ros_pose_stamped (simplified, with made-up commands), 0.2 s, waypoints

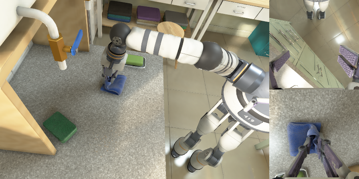R 425 -543 35, 7 -12 -99, 48 -86 14, 16. L 280 -24 178, 0 0 -100, 0 100 0, 120. Camera 754 -220 613, -51 -30 -81, -65 74 14
right_pose: {position: {x: 0.4249, y: -0.5427, z: 0.0350}, orientation: {x: 0.965, y: 0.252, z: 0.018, w: 0.067}}
right_gripper: {position: 0.0156}
left_pose: {position: {x: 0.2804, y: -0.0244, z: 0.1784}, orientation: {x: 0.000, y: 1.000, z: -0.001, w: 0.001}}
left_gripper: {position: 0.1200}

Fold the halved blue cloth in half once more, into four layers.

right_pose: {position: {x: 0.4247, y: -0.5441, z: 0.0350}, orientation: {x: 0.965, y: 0.252, z: 0.017, w: 0.067}}
right_gripper: {position: 0.0297}
left_pose: {position: {x: 0.2804, y: -0.0244, z: 0.1782}, orientation: {x: 0.000, y: 1.000, z: -0.001, w: 0.000}}
